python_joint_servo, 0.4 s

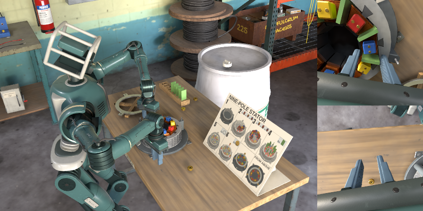R joints 126 71 -123 124 -81 85 21, 361 -301 133, 1 0 -100, -49 87 0, 30. L joints 107 27 -108 118 100 -74 -43, 357 64 96, -1 0 -100, -77 64 1, 43. Torso joints 382. Base. Camera 279 -1450 1130, 7 85 -53, 99 -12 -5
right.servo_j([2.193, 1.238, -2.148, 2.172, -1.408, 1.475, 0.359])
right.gripper.move(0.030)
left.servo_j([1.868, 0.469, -1.893, 2.052, 1.742, -1.288, -0.750])
left.gripper.move(0.043)
torso.move(0.382)
base.move(0.000, 0.000, 0.000)

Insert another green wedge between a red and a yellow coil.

left.servo_j([1.948, 0.519, -1.826, 2.041, 1.852, -1.371, -0.770])
